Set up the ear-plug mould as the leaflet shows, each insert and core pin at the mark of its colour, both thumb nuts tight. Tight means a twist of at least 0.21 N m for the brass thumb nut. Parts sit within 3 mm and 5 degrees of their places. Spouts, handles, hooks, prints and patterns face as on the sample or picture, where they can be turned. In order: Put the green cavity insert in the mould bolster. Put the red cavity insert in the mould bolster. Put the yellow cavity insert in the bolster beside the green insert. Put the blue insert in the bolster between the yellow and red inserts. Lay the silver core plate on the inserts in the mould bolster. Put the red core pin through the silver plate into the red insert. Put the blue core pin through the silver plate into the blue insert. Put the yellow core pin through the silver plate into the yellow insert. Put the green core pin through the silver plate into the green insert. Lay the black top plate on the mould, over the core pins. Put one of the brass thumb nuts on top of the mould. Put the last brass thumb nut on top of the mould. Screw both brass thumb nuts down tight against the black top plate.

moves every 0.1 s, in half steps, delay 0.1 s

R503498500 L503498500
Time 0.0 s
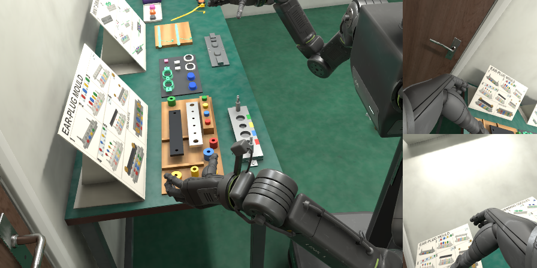C541 R510621531444526421420462545081t513490603i518589604m503590605r489590602l476588586e596681543 L486634379479533592593476529081t513510603i518411604m503411605r489410602l476412586e578658330

Lm500501500
Li498500500m500516499r500509501l500502501
Li497500500m500537488r500536496l502520506
Li496500500m501547468r502553473l505545497
Li497500500m502535463r502543457l506551473
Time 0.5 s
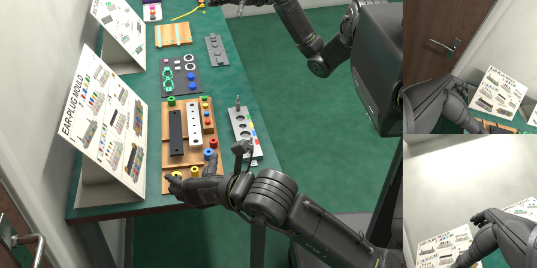C541 R510621531444526421419462545081t513490603i518589604m503590605r489590602l476588586e596681543 L486634379479533592593476529068t513510603i515411604m504449592r489448596l478435591e578658330

Lm501515474r502519463l503531461
Ll501510471
Lm500501495l501500489
Lm500500496r500500496l501500495
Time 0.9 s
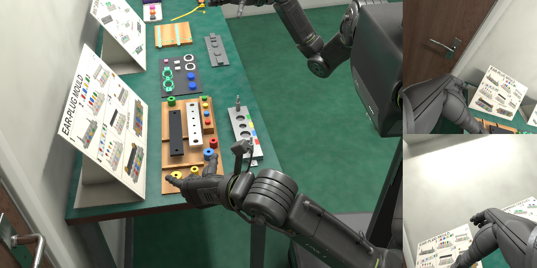C541 R510621531444526421420462545081t513490603i518589604m503590605r489590602l476588586e596681543 L486634379479533592592476529061t513511603i513411604m505464566r491467559l482468554e578658330

Rm500499500 Lr500499497l500499497
Ri498500500m500484499r500491501l500498501
Ri496500500m500463488r500464495l502480506 Lr500500499l500500499
Ri496500500m501453468r502447473l505455497
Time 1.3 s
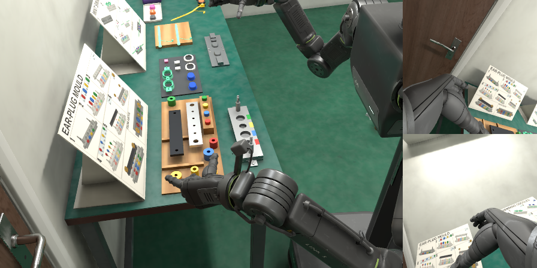C541 R510621531444526421420462545077t513490603i516589604m503571603r489575603l477582589e596681543 L486634379479533592592476529061t513511603i513411604m505463563r491466556l482467551e578658330

Ri497500500m502465463r502458456l506449473
Rm501485474r502481463l503469461
Rl501490471
Rm500499495l500500487
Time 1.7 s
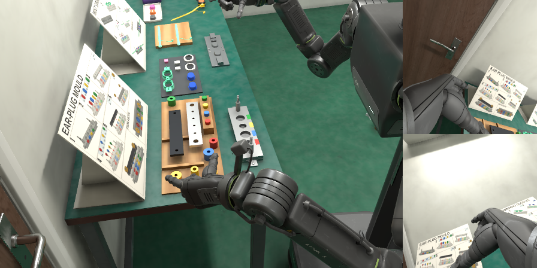C541 R510621531444526421420462545061t513489603i513589604m505537567r491533559l482532555e596681543 L486634379479533592592476529061t513511603i513411604m505463563r491466556l482467550e578658330

Rm500500496r500500496l501500495
R493500490500496500500t500506501i500495501 L504508496497498500500
R481498473499490499500t500511501i500489501 L505522489493494502500
R462498447500484497500t500512501i500488501 L511542477486488500500
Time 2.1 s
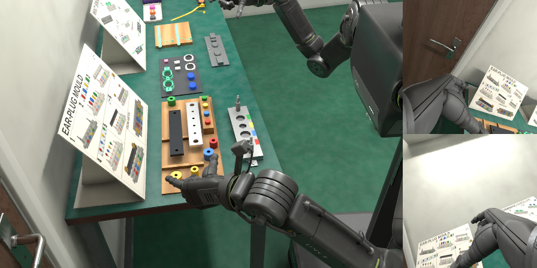C541 R509621530445526420418462543052t513495604i513583605m505537563r491533556l482532550e595680544 L486636378478534591592476531061t513511603i513411604m505463563r491466556l482467550e579658330

R446496423500476494500t500512500i500487500 L516560466480482500500
R433498397501470493500t500512500i500487500 L526576456472478501500
R427500377505466491500t500502500i500498500 L534586447463476501500
R427508363508464489500t501516499i501486499m500500498r500501499l500501499e405468492 L541586445459476502500
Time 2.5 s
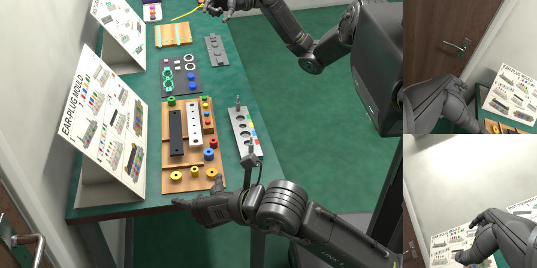C541 R499621514460528413411465530032t513508605i513569605m505537563r491533556l482532550e584676545 L489648371468547582588482545061t513511603i513411604m505463563r491466556l482467550e589659327

R432514357514466486500t500502500i500497500m501500500r500501500l500501500e399466481 L546580450456480502500
R438526354521468484500t500502500 L544564457460484504500
R444536354528470483500t499499500i499503500m500500501 L540548467466488503500
R446556360535474481500l500499500 L529530478475492503500
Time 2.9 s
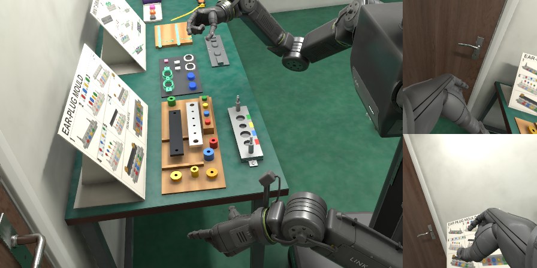C541 R488626490481540410405471508026t513513605i513565605m506537562r492534556l482533550e568671541 L496660362458563565583496556061t513511603i513411604m505463563r491466556l482467550e601659325

R449576371541478478500t500501500 L517516488
R450598396549484478500
R452616429556492476500e445458483
R451628475562500479500e460452504
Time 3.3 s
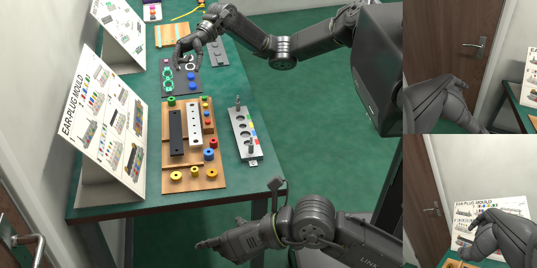C541 R479641471497563423402484491025t513514605i513565605m505537563r492534556l482533550e556665535 L498663360457567561582500558061t513511603i513411604m505463563r491466556l482467550e604660326

R452630521563508480500e474448522 L503498503
R453624563562516485500e486456526
R457610594558520486500e496454535
R463592617552522489500e504460537
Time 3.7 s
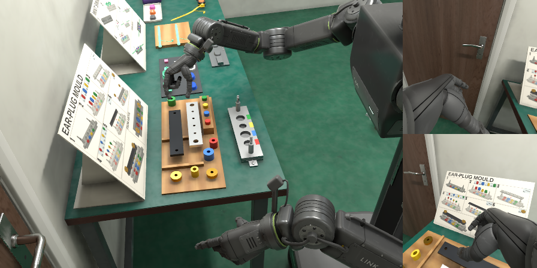C541 R471663478501586449400498495025t513514605i513565605m505537563r492534556l482532550e553657539 L498663360457567561582500558061t513511603i513411604m505463563r491466556l482467550e604660326

R470576632548524493500e509468537
R474560642544526495500e515476534
R480548647541526495500
R487536646537524496500
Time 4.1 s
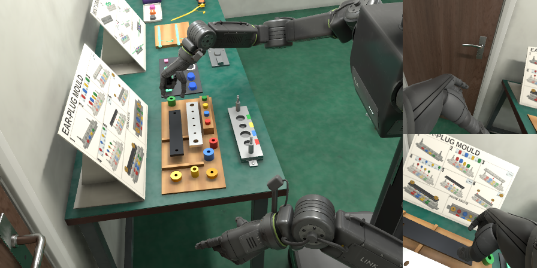C541 R466675502499596473400501509025t513514605i513565605m505537563r492534556l482532550e555652546 L498663361457567561582500558061t513511603i513411604m505463563r491466556l482467550e604660326

R493528637532522498500
R497518619527520498500
R500510595521516498500
R501504562514510500500
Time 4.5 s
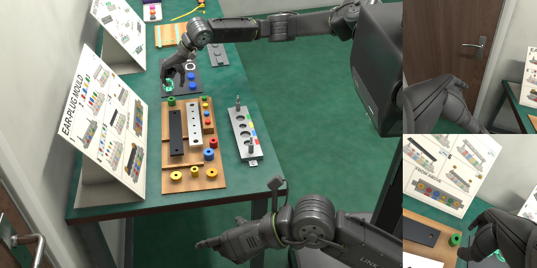C541 R465680524499599490402501521025t513514605i513565605m505537563r492534556l482532550e558650550 L498663361457567561582500558061t513511603i513411604m505463563r491466556l482467550e604660326

R503500534
hold
hold
hold
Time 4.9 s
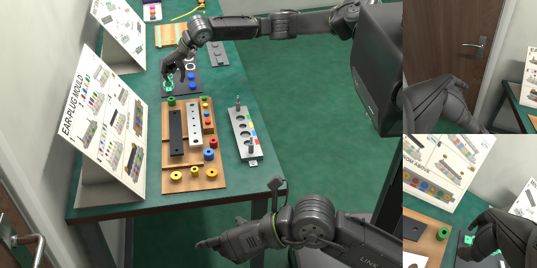C541 R465680528498600493403500523025t513514605i513565605m505537563r492534556l482532550e559649551 L498663361457567561582500558061t513511603i513411604m505463563r491466556l482467550e604660326

hold
hold
L503498500
R503498500 L504498501
hold
R503498500
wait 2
R497508492
R494518480
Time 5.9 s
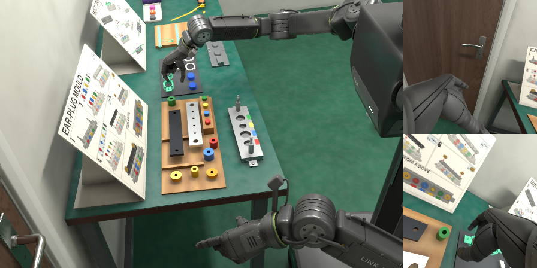C541 R465680528498600493403500523025t513514605i513565605m505537563r492534556l482532550e559649551 L498663361457567561582500558061t513511603i513411604m505463563r491466556l482467550e604660326

R488534466
R484544459500502500500
R484550459
R487548465
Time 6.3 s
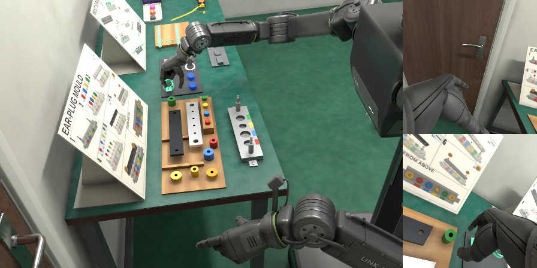C541 R463686523499600493403500523025t513514605i513565605m505537563r492534556l482532550e556653546 L498663361457567561582500558061t513511603i513411604m505463563r491466556l482467550e604660326

R492540476
R497532486
R500520494
hold
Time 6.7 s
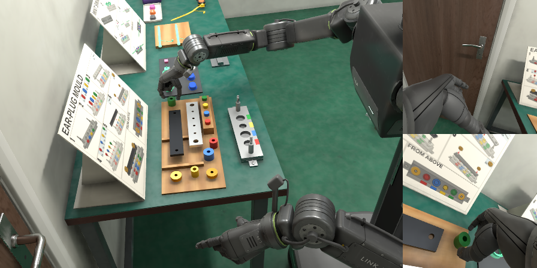C541 R461693519499600493403500524025t513514605i513565605m505537563r492534556l482532550e555655544 L498663361457567561582500558061t513511603i513411604m505463563r491466556l482467550e604660326

hold
R503498500
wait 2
Rt500505500i500495500
hold
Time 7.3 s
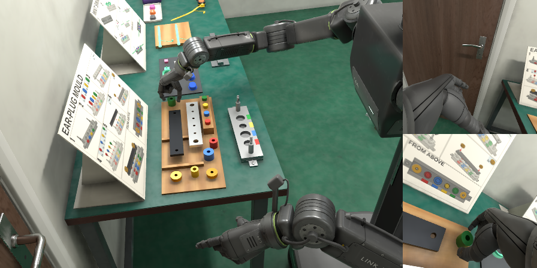C541 R461693518498600493403500524025t513514605i513565605m505537563r492534556l482532550e555656543 L498663361457567561582500558061t513511603i513411604m505463563r491466556l482467550e604660326

Rt500505500
Rt500504500i500496500
Rt500504500i500496500
Rt500504500i500496500
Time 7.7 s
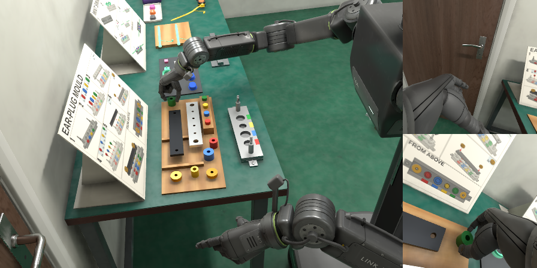C541 R461693518498600493403500524016t513519605i513560605m505537562r492534556l482532550e555656544 L498663361457567561582500558061t513511603i513411604m505463563r491466556l482467550e604660326

Rt500505500i500495500
Rt500504499i500496499
Rt500509498i501491498m500500498r500500498l500501498
Rt501515496i502486496m500500497l501500498
R501494501t501515496i502486496r500500497l501501498
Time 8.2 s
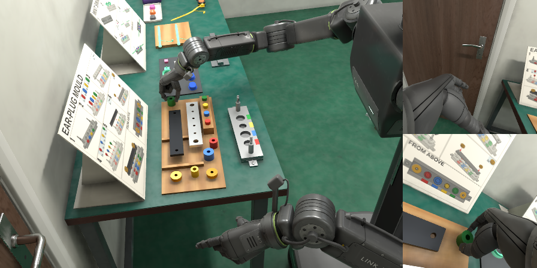C541 R461693518498600493403500524012t513522605i513557605m505537561r492534554l482533549e555656544 L498663361457567561582500558061t513511603i513411604m505463563r491466556l482467550e604660326

R503482500t501516496i502485496m500500497l501501498
R501466501r500500498
R501452501m500500497r500500498l500500498
R501446501r500500498l500500498
